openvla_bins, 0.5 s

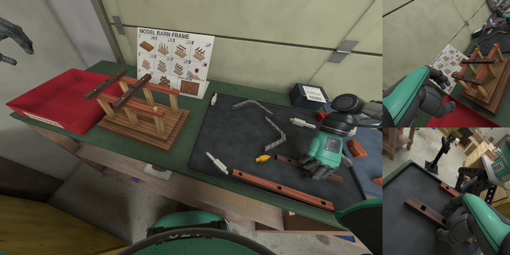R 405 138 441, -1 62 78, -41 71 -57, 36, tips 15 22 124, 23 72 126, 6 72 125, -10 41 66, -22 40 59. L -461 -196 338, 29 43 85, -77 63 -6, 36, tips 15 -21 124, 23 -73 126, 6 -73 126, -10 -41 66, -22 -39 59. Base. Camera 448, 1 -62 -78

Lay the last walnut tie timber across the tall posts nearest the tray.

128 128 128 128 128 128 5 129 141 128 127 120 128 127 119 127 128 128 128 128 128 128 128 128 128 128 128 128 98 128 128 128 128 128 128 128 128 128 128 128 128 128 128 128 128 128 128
